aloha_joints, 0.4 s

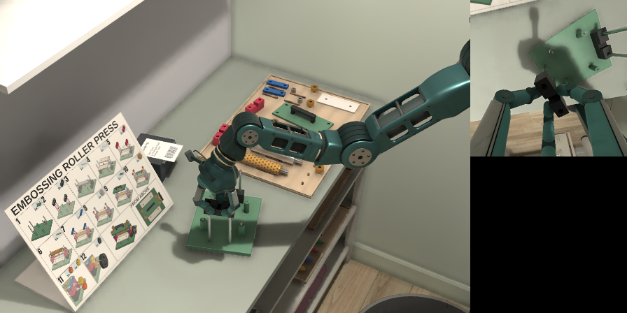R joints -35 46 66 8 -73 165, 562 344 149, 1 -3 -100, -66 -76 2, 24, tips 0 -19 151, 20 12 152, -16 9 151. Torso joints 697. Base. Camera -26 1345 1303, 36 -67 -65, -87 -49 1
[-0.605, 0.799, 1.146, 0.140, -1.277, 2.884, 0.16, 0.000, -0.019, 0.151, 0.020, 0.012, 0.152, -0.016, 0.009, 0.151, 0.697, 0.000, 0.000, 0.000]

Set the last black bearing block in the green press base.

[-0.605, 0.770, 1.046, 0.146, -1.149, 2.865, 0.06, 0.000, -0.015, 0.149, 0.009, 0.005, 0.147, -0.010, 0.005, 0.148, 0.697, 0.000, 0.000, 0.000]
